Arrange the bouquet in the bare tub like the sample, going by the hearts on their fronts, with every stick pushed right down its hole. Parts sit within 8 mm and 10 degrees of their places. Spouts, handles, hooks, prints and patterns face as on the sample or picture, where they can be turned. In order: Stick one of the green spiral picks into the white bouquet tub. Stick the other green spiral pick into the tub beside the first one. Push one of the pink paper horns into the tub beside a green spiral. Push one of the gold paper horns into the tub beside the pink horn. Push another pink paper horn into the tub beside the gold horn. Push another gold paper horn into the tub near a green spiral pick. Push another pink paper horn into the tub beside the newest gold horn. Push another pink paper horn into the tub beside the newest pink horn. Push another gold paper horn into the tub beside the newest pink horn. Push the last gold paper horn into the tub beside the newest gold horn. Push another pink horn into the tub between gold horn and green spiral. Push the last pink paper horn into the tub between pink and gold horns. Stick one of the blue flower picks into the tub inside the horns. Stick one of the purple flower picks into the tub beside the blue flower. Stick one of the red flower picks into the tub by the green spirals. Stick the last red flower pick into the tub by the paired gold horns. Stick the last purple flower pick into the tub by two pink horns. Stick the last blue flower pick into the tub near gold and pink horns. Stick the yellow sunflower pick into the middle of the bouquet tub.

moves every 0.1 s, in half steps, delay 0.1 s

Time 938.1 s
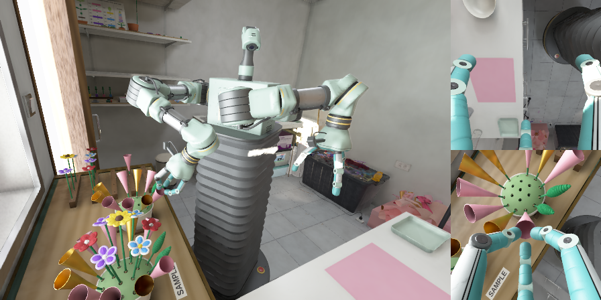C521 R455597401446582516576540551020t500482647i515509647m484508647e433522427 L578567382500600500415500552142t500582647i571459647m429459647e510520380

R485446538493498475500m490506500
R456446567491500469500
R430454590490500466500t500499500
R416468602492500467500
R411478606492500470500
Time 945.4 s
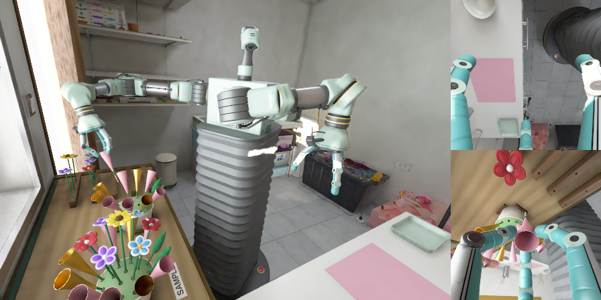C521 R385586433542590486568479570030t500477646i520512646m479512646e382528508 L577566382500600500415500552142t500582647i571459647m429459647e509520380

R529538412488486476500
R529540447492490484500
R521528478
R512512494497498498500
hold
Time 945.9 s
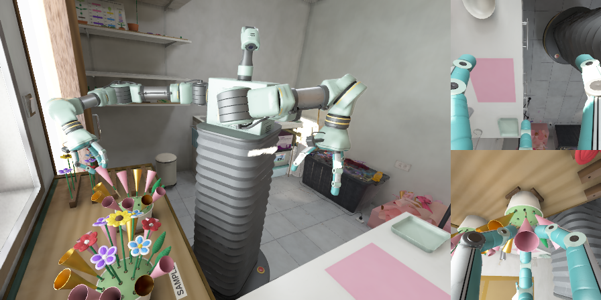C521 R390593420553583485559476577030t500477646i520512646m479512646e383534495 L577566382500600500415500552142t500582647i571459647m429459647e510520380

hold
hold
R510506497
R514514495
R519520494
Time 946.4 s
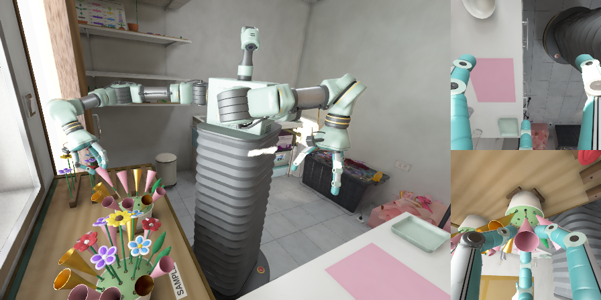C521 R390595420553583485560476577030t500477646i520512646m479512646e384535494 L577566382500600500415500552142t500582647i571459647m429459647e510520380

R518520496
R521520495499500502500
R522522496
R517516497
R511508498i497498499m503500500
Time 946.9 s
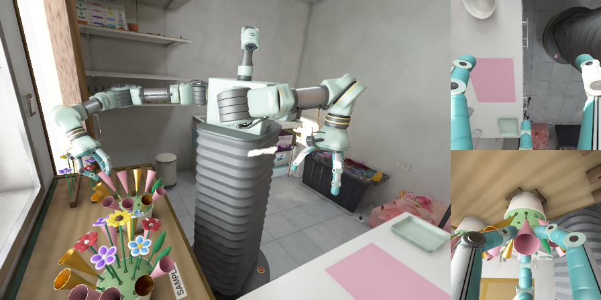C521 R394600418553583484560477577028t500478646i519511646m480511646e384537494 L577566382500600500415500552142t500582647i571459647m429459647e510520380

Ri498498499
hold
Rm502499499
Rm501499499
Rt500500501i499500500m500499500
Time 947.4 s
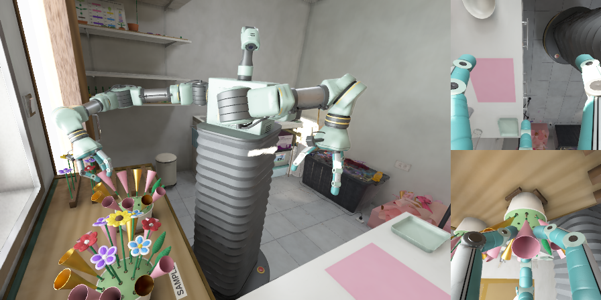C521 R394600418553583484560477577027t500478646i518510646m481511646e384538494 L577566382500600500415500552142t500582647i571459647m429459647e509520380

R505498504
Rt500501500m501500500
Ri499499500
hold
hold
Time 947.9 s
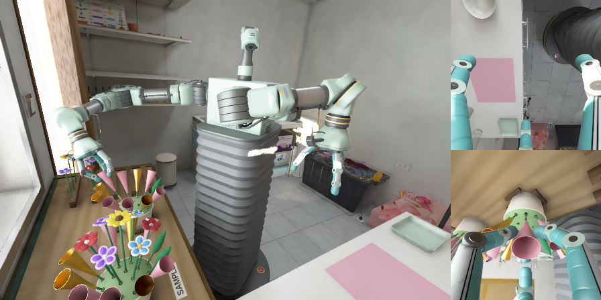C521 R394600418553583484560477577027t500478646i519510646m481511646e384538494 L577566382500600500415500552142t500582647i571459647m429459647e509520380

Ri499500500
R504500501t500499500i500500499m500499500
Rt500498500i501501500m498501500
Rt500497500i503502500m497502500
R502494501t500496500i504503500m496503500
R498486503t500493500i507504500m494504500
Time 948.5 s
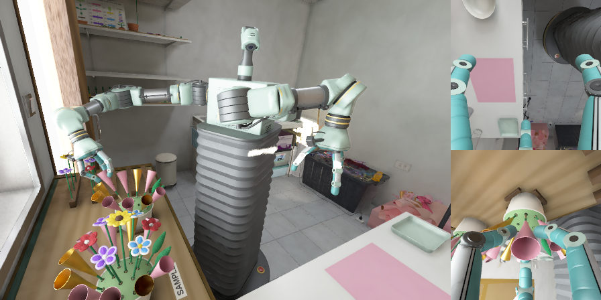C521 R394601418553583484560477577032t500476646i520512646m479512646e384538494 L577566382500600500415500552142t500582647i571459647m429459647e509520380

R489476505
R483466507500502497500t500496500
R479462509498502496500
R479462509
R487472508
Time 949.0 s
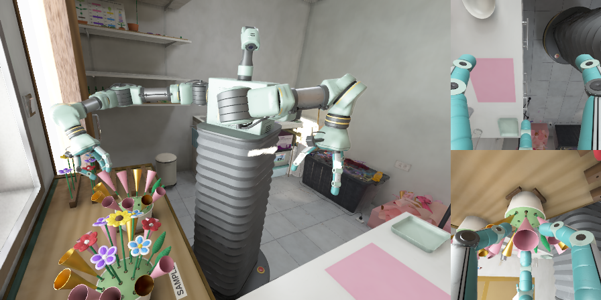C521 R391596419554582483560476576045t500469647i526515646m474515646e383535495 L577566382500600500415500552142t500582647i571459647m429459647e509520380

R495484504
hold
hold
hold
R504498501t500508500i493496500m506496500
R504498498500500497500t500512500i490494500m509494500
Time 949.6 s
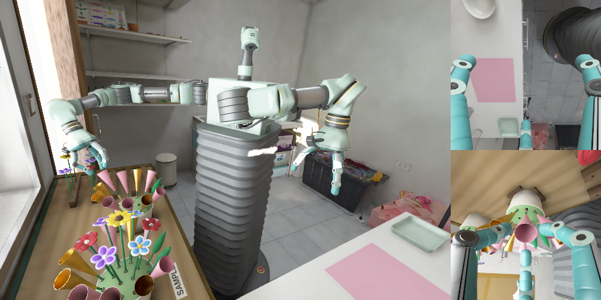C521 R389593420554582483560476576042t500471647i525515646m475515646e383534495 L577566382500600500415500552142t500582647i571459647m429459647e510520380

Rt500512500i490494500m510494500
R504498498t500501500i499499500m502499500
R504498501t500503499i496498499m504498499
R504500501t500504500i497499500m503499500
Ri496498500m504498500
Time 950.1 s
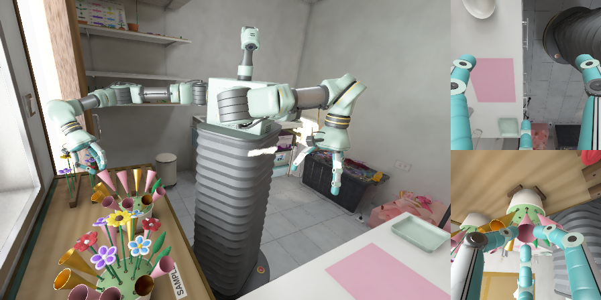C521 R389594420556581483560475576023t500481646i517510646m483510646e384535495 L577566382500600500415500552142t500582647i571459647m429459647e510520380

R506500502t500499500i500500501m500500501
R513508499t500502499i496498499m503498499
R521520498t500501500i499499500m502499500
R530532497t500503499i497498498m503498498
R535540496m501499500
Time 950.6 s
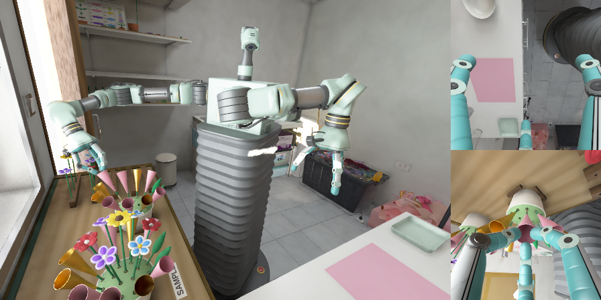C521 R391595419555581482560476576014t500485646i513508646m487507645e384536495 L577566382500600500415500552142t500582647i571459647m429459647e509520380

R534538495502498501500m501500500
R529530494t500499501
hold
R513506499i502502502
R496486505
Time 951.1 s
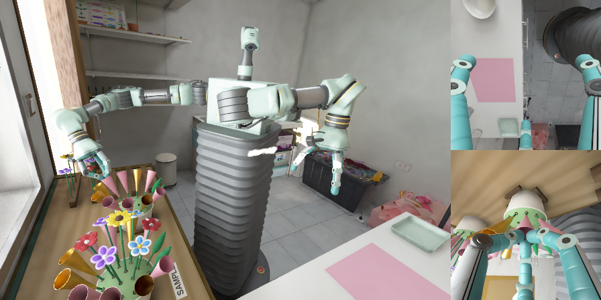C521 R395601418555582483559476577004t500489644i508504643m492504643e384539494 L577567382500600500415500552142t500582647i571459647m429459647e510520380

R486468509
R484466508
R491476506t500497501i504502502m497502502
hold
Rt500498501
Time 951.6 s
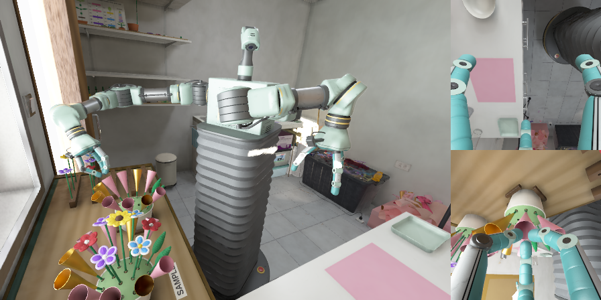C521 R393597419555582483559476577013t500485646i513507646m488507646e384537495 L577566382500600500415500552142t500582647i571459647m429459647e510520380

hold
R500494500t500495500i505503500m495503500
R487482508499496504500t500487500i512507500m488507500
R468466521499490512500t500480500i518510500m481511500
R444460546499482522500t500483500
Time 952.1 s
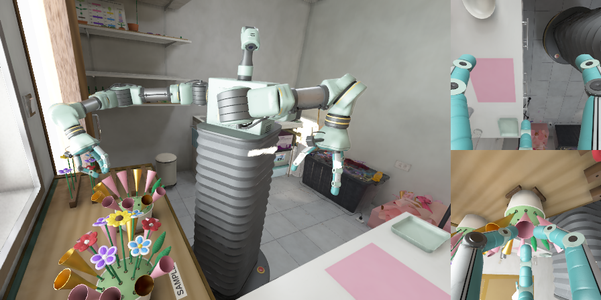C521 R390595420554583484558477578039t500472647i524514646m477514646e384535495 L577567382500600500415500552142t500582647i571459647m429459647e509520380

R428462569499474529500
R421476586499470532500
R423488593500468534500i502501500
R427500598501468536500
R429504602501466536500
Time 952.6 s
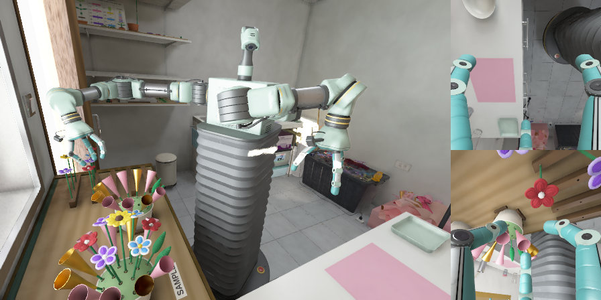C521 R373591438535593493544489589060t500462646i533519646m467519646e382528506 L577566382500600500415500552142t500582647i571459647m429459647e510520380

R430508607501466536500
R428510611499466536500
R428510611499468536500
R428510606500470534500
R441514586502474528500
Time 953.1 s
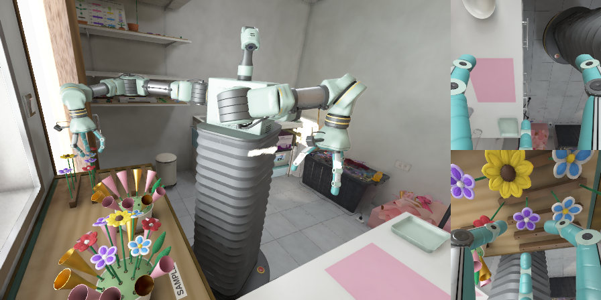C521 R356594461511599499523499597060t500462646i533519646m467519646e384526524 L577566382500600500415500552142t500582647i571459647m429459647e510520380

R458516561501480523500
R478510531499486514500
hold
hold
hold
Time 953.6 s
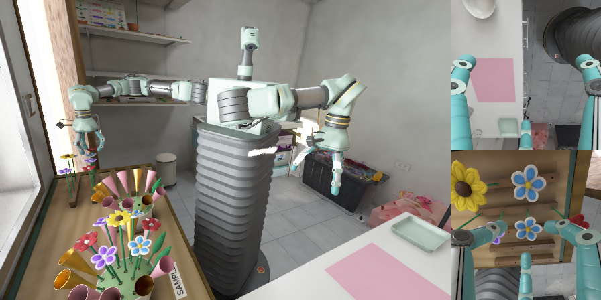C521 R350597469500600500513500599060t500462646i533519646m467519646e385527531 L577567382500600500415500552142t500582647i571459647m429459647e510521380

hold
R504510501
R503524500
R503534500
R503532500500502500500
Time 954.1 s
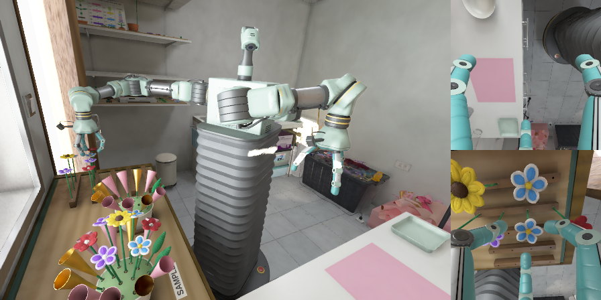C521 R350600469500600500513500599060t500462646i533519646m467519646e385528530 L577566382500600500415500552142t500582647i571459647m429459647e510520380

R503520500
hold
hold
hold
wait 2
Rt500508500i493496500m507496500
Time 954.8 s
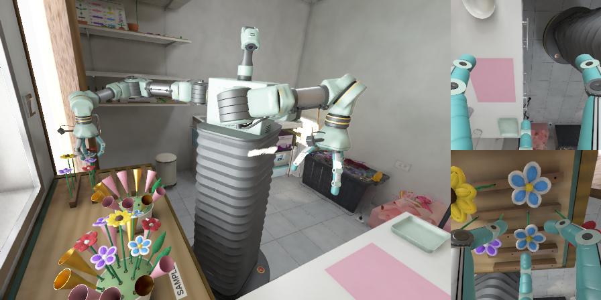C521 R350603469500600500514500599060t500462646i533519646m467519646e385529529 L577566382500600500415500552142t500582647i571459647m429459647e510520380

Rt500511500i490495500m510494500
Rt500512500i490495500m510494500
Rt500501500i499499500m501499500
Rt500504499i495497498m505497498
Rt500506497i491495496m509495496
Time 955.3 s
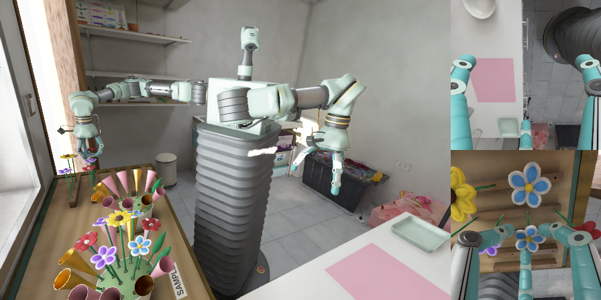C521 R350603469500600500514500599038t500473646i524513646m477513646e385529529 L577566382500600500415500552142t500582647i571459647m429459647e510520380

Rt500509497i489494496m511494496
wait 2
R503474502
R504448501
R506418499502498501500
R514402495502494501500e501466496
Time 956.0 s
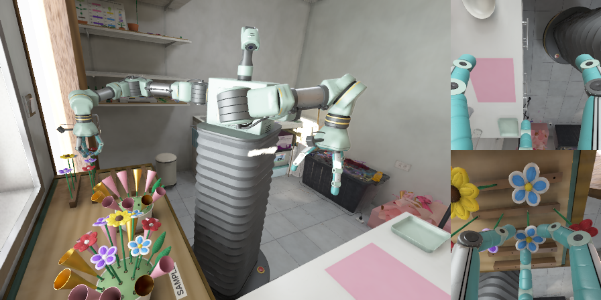C521 R350598469500600500514500599035t500475645i523513645m477513646e385527530 L577566382500600500415500552142t500582647i571459647m429459647e510520380

R534390487503488502500
R560388479504484501500
R584394469506480502500
R597404461506478502500
R604416454506476502500
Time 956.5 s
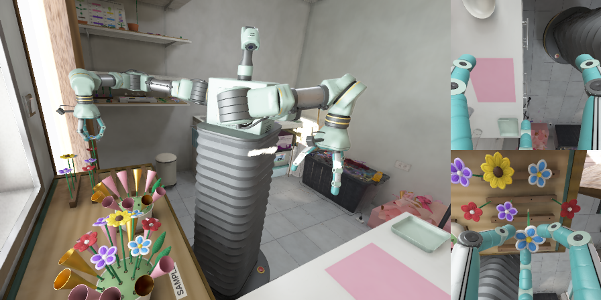C521 R360576465499600502504498600035t500475645i522513645m477513646e385520530 L577566382500600500415500552142t500582647i571459647m429459647e510521380

R609424448506474502500
R611434442508474503500
R611440435508472503500
R612450430508472503500
R612456423506472502500
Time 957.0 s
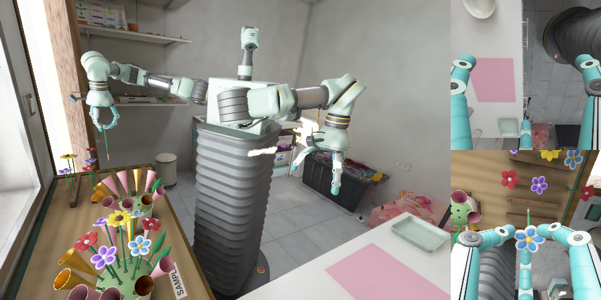C521 R383562453495600507484493598035t500475645i522513645m477513646e384511517 L577566382500600500415500552142t500582647i571459647m429459647e509521380

R612466420506470502500
R610472416505470504500
R609482413508468503500
R607488410506468505500
R607498407508466503500
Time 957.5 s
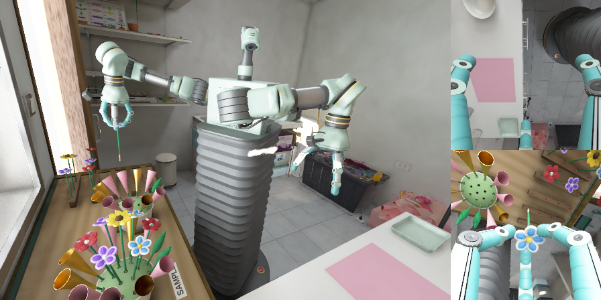C521 R406556435491599510463487592035t500475645i522513645m477513646e388503491 L577566382500600500415500552142t500582647i571459647m429459647e509520380

R605506406506464505500
R602516406508462503500
R599526406508460503500
R594540410509460504500
R590552412508458506500
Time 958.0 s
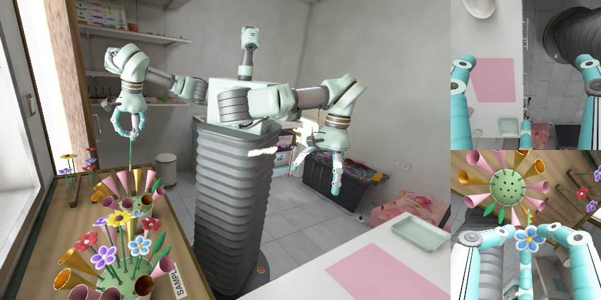C521 R427559414485598513439480577035t500475645i522513645m477513646e400501462 L577567382500600500415500552142t500582647i571459647m429459647e509520380

R582568424508456506500
R570580437506458505500
R547578462508464503500
R524566483503474502500
R508540499502486501500
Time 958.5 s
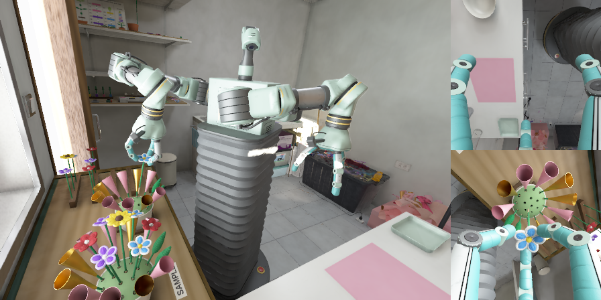C521 R442574399477596514420473554035t500475645i522513645m477513646e412508444 L578567382500600500415500552142t500582647i571459647m429459647e510520380

R502518504
hold
hold
hold
hold
hold
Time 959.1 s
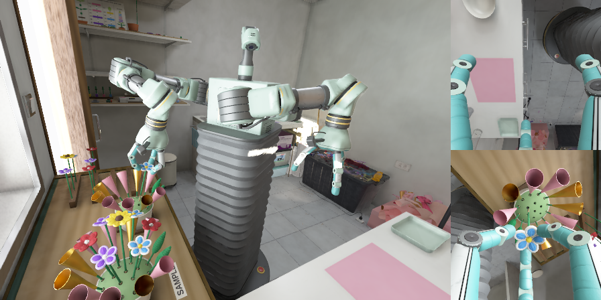C521 R443578399476596513418472551035t500475645i522513645m477513646e412509444 L577567382500600500415500552142t500582647i571459647m429459647e510520380

R498498503
R496498505
hold
Rt500506498i490496497m511495496
hold
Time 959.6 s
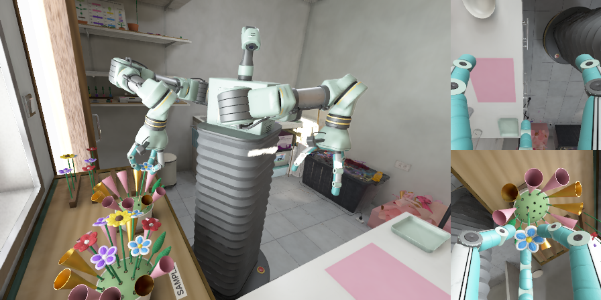C521 R442578399476596513418472551035t500475645i522513645m477513646e412509444 L577567382500600500415500552142t500582647i571459647m429459647e510520380

hold
R499506504
R497516508498500499500
R494524508
R494524508
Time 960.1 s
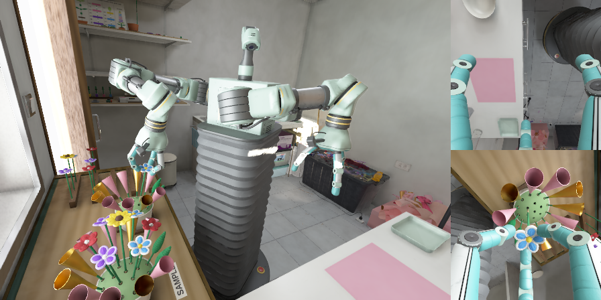C521 R441581399476596513418473551035t500475645i522513646m478513646e411511444 L577567382500600500415500552142t500582647i571459647m429459647e510520380

R494522505
R495518506
hold
R499506504
hold
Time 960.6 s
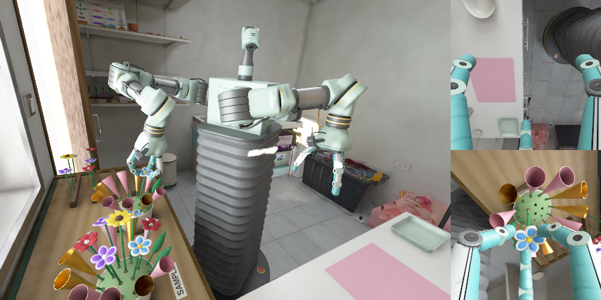C521 R441584400476596513418473551035t500475645i522513646m478513646e410513445 L578567382500600500415500552142t500582647i571459647m429459647e510520380

R498504503
hold
Rt500508498i488494495m513494495
R496508505t500512496i483491492m517491492
R495516506i482491492m518491492
R493526507t500512495
R491532509
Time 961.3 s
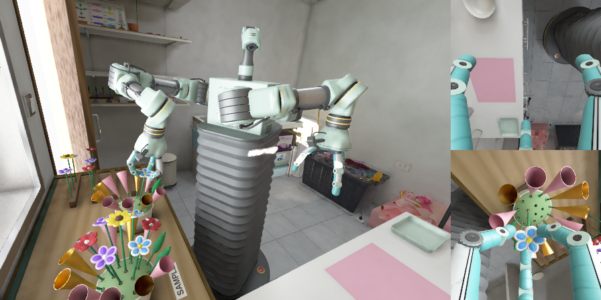C521 R440586400476596513418473551034t500475646i522513645m478512645e409514445 L578567382500600500415500552142t500582647i571459647m429459647e509520380

R489534509
R489534509
R491526509
hold
hold
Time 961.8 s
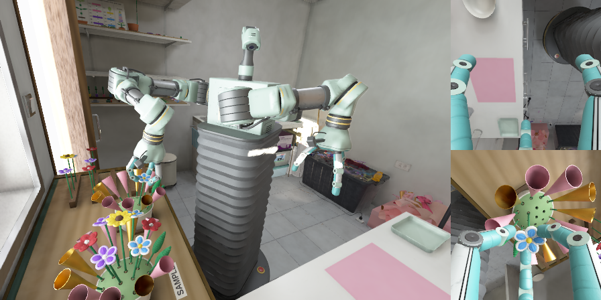C521 R440590401476596512418473551034t500475645i522513645m478512645e408517445 L578567382500600500415500552142t500582647i571459647m429459647e509520380

hold
hold
R494506505t500509497i487493495m514493495
R496500505t500503499i495498499m505498499
R496496505t500499500i501500500m499500500
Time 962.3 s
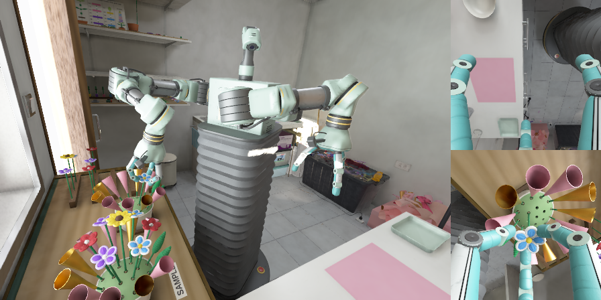C521 R439590401476596513418473551036t500474646i523513646m477513646e409517445 L578567382500600500415500552142t500582647i571459647m429459647e509521380

R499492504t500498500i502501500m498501500
R502484501t500497500i502502500m498502500
R504470501498500499500t500496500i503502500m497502500
R497448500496498495500t500491500i508505500m492505500
R482434504495494489500t500492501i507504501m493504501
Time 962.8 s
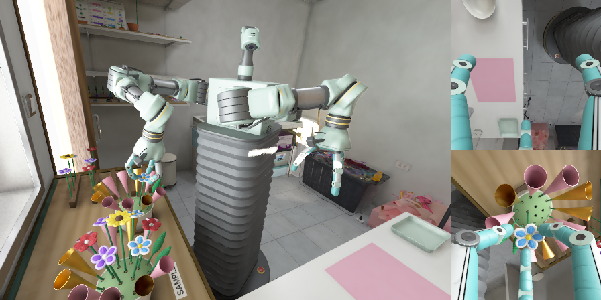C521 R439586400477597512418474551047t500468646i527516646m473515646e408514446 L577567382500600500415500552142t500582647i571459647m429459647e509520380

R445436515491492481500t500494501m495503501
R411454527489488475500i503502501
R385482540489490475500m499501500e415520614
R377504547491490479500m499501500
R381522550494492484500
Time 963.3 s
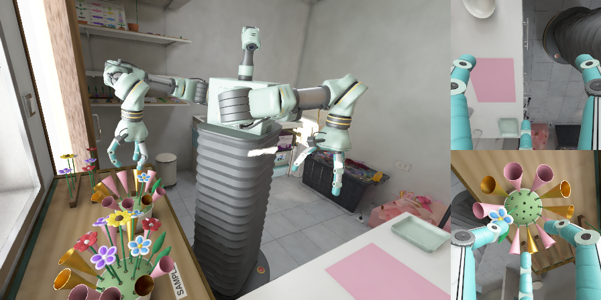C521 R422578406492600504412491546059t500463647i533519647m468519646e394513465 L577567382500600500415500552142t500582647i571459647m429459647e510520380

R383526546495494489500
R386528546497496493500
R385528543498498496500
R384528542498500496500
R383528539
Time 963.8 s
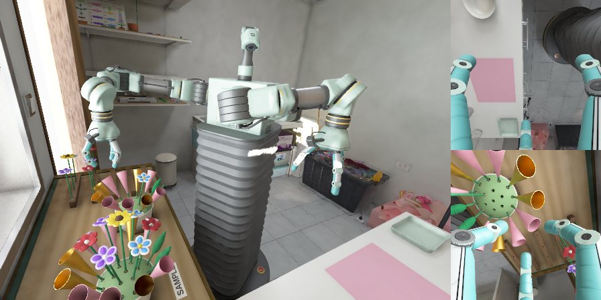C521 R397584415498600501410498543059t500463647i533519647m467519646e386518484 L577567382500600500415500552142t500582647i571459647m429459647e510520380

R380528540498500499500
R382526538
R380524537500498500500
R384524535
R385526533
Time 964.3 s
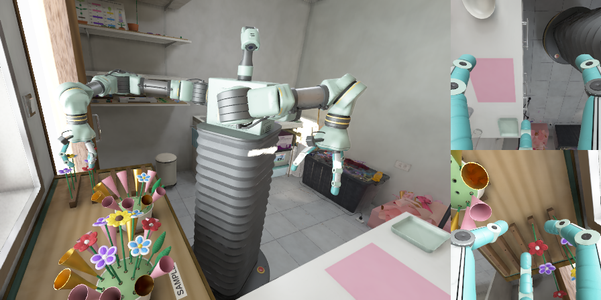C521 R370591423500600500410500543059t500463647i533519647m467519646e384522492 L577566382500600500415500552142t500582647i571459647m429459647e510520380

R392526531498500499500
R412524526
R438520517
R470512511
R489504505
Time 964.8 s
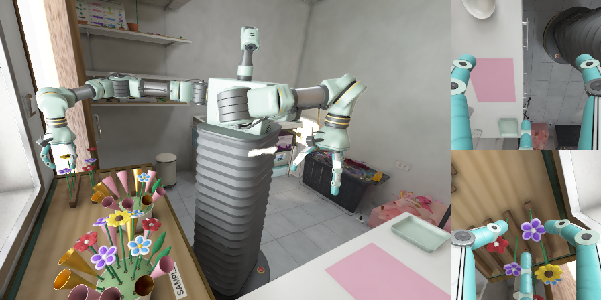C521 R352597428501600500410501543059t500463647i533519647m467519646e384526491 L577566382500600500415500552142t500582647i571459647m429459647e510520380

hold
hold
hold
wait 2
R506496499
hold
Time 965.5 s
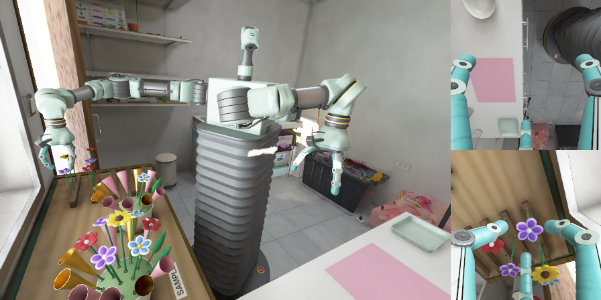C521 R352597429501600500410501543059t500463647i533519647m467519646e384526491 L577566382500600500415500552142t500582647i571459647m429459647e510520380

hold
hold
R504496501
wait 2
R504510501
R503522502
R505532504500500503500
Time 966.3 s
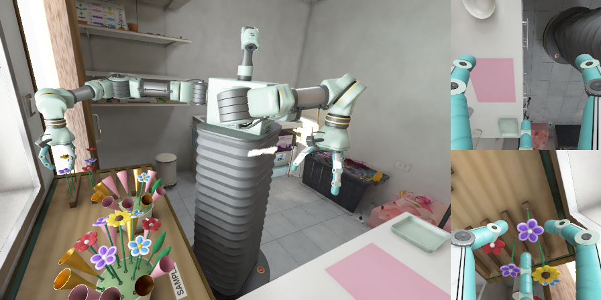C521 R352598428501600500410501543059t500463647i533519647m467519646e384527490 L577566382500600500415500552142t500582647i571459647m429459647e510520380

R502530504
R503520502
hold
hold
hold
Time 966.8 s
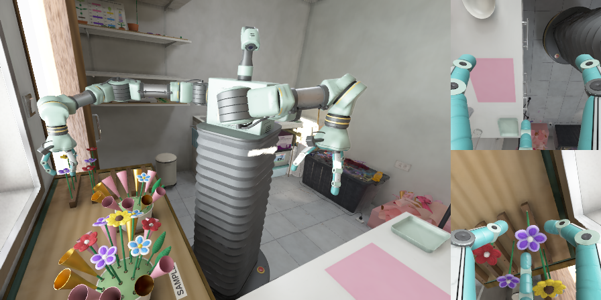C521 R352603428500600500410500543059t500463647i533519647m467519646e384529490 L577566382500600500415500552142t500582647i571459647m429459647e510520380

hold
R503496502t500509500i493496500m507496500
Rt500512500i489494500m510494500
Rt500512500i489494500m510494500
Rt500506500i495497500m504498500
Rt500501500
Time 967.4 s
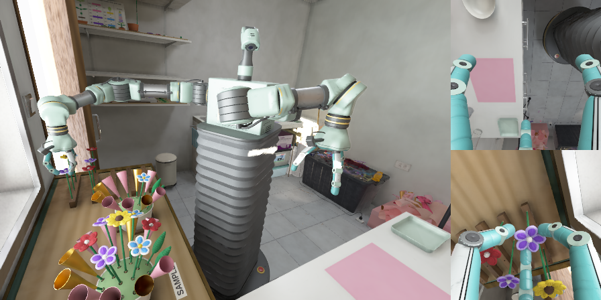C521 R352603429500600500410500543038t500475647i524514647m476514647e384529491 L577566382500600500415500552142t500582647i571459647m429459647e510520380

Rt500503498i495497498m505497498
Rt500507497i491494496m509495496
Rt500509496i488493494m512493495
Ri488493495
hold
Ri489494496
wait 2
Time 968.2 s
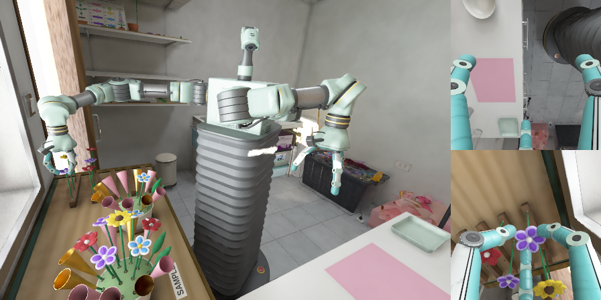C521 R352603429500600500410500543035t500476646i522513646m477513646e384529491 L577566382500600500415500552142t500582647i571459647m429459647e510520380

R504472501
R504448501
R507420497
R515410493503500500500
R536400477507498500500
R561396463511496498500
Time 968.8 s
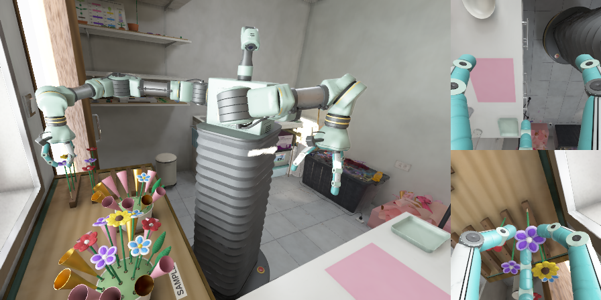C521 R353591428500600500410499543035t500476646i522513646m477513646e384521490 L577566382500600500415500552142t500582647i571459647m429459647e510520380

R582398451513496499500
R592402448513496499500
R600410446513496499500
R603414446513496499500
R608422442513496499500
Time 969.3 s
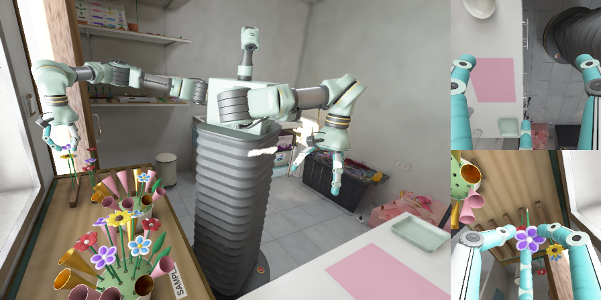C521 R370570417500600509408496540035t500476646i522513646m477513646e390508479 L577567382500600500415500552142t500582647i571459647m429459647e510520380

R610430439513496499500
R614440437513494499500
R618454435514494498500
R621476434514496498500
R621500434514496498500
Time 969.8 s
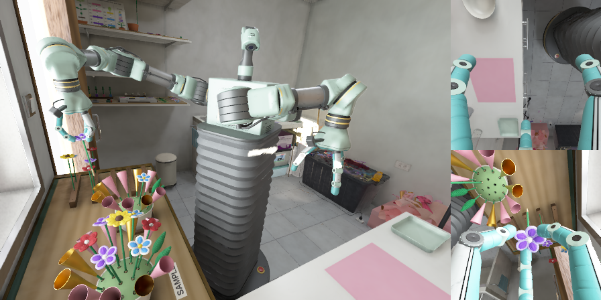C521 R394557403500598519407493536035t500476646i522513646m477513646e401499461 L577567382500600500415500552142t500582647i571459647m429459647e509520380

R618530439513496499500
R611556445510496500500
R603576456
R592586468503498500500e532570442
R568580485
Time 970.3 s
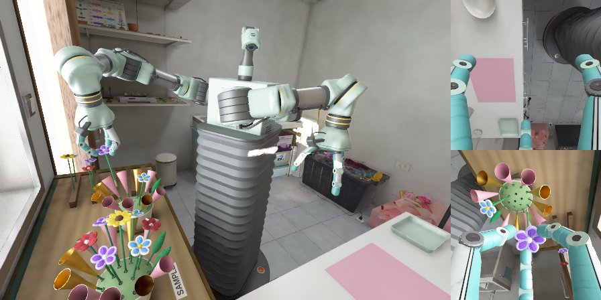C521 R418566390500596527406491533035t500476646i522513646m477513646e412506444 L577567382500600500415500552142t500582647i571459647m429459647e510520380

R540566499
R515540506
hold
hold
hold
